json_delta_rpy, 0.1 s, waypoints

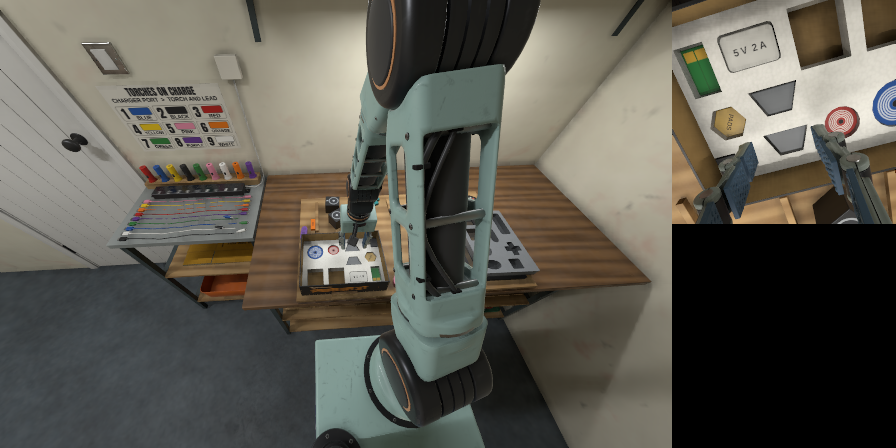R 411 40 97, 12 -1 -99, 2 100 -1, 59. Base. Camera -4 130 724, 62 -4 -78, -7 -100 0

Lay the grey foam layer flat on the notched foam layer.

{"arm": {"position": {"x": -1.4, "y": -20.0, "z": 40.0}, "rotation": {"roll": 0.0, "pitch": 0.6, "yaw": 0.2}, "grip": 0.39}, "base": {"forward": -0.1, "left": 0.0, "turn_left": 0.0}}
